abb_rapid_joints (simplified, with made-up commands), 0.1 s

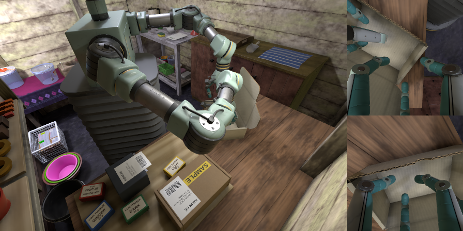R joints 65 46 -78 107 103 -102 48, 475 -215 862, 5 8 -100, 73 68 9, 49, tips 0 -32 147, 28 16 146, -28 16 146. L joints 93 0 -107 78 121 -82 66, 500 -89 918, -1 -9 -100, -84 55 -4, 76, tips 0 46 147, 40 -23 146, -40 -23 147. Torso joints 396. Base. Camera 203 -729 1435, 6 73 -68, 99 -15 -6
T_ROB_R: MoveAbsJ [65.3,45.7,-77.5,107.3,103.2,-101.7,48.3], v10, fine, tool0;
T_ROB_R: g_MoveTo 48.7;
T_ROB_R: Set_thumb [0.0,-32.3,146.6];
T_ROB_R: Set_index [28.2,15.8,146.3];
T_ROB_R: Set_middle [-28.2,16.0,146.3];
T_ROB_L: MoveAbsJ [93.0,0.0,-107.2,78.1,121.3,-81.5,66.3], v10, fine, tool0;
T_ROB_L: g_MoveTo 75.8;
T_ROB_L: Set_thumb [0.0,45.9,146.9];
T_ROB_L: Set_index [39.8,-23.0,146.4];
T_ROB_L: Set_middle [-39.5,-23.1,146.8];
Set_torso [396.2];
Set_base [0.0,0.0,0.0];

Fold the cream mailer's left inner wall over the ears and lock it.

T_ROB_R: MoveAbsJ [65.3,44.7,-79.4,111.3,97.9,-104.7,43.9], v200, fine, tool0;
T_ROB_R: g_MoveTo 53.6;
T_ROB_R: Set_thumb [0.0,-34.8,146.6];
T_ROB_R: Set_index [29.8,17.0,146.2];
T_ROB_R: Set_middle [-30.3,17.4,146.3];
T_ROB_L: MoveAbsJ [92.9,-1.6,-107.1,76.5,121.7,-81.8,66.4], v80, fine, tool0;
T_ROB_L: g_MoveTo 76.3;
T_ROB_L: Set_thumb [0.0,46.1,146.9];
T_ROB_L: Set_index [40.1,-23.3,146.5];
T_ROB_L: Set_middle [-39.8,-23.4,146.8];
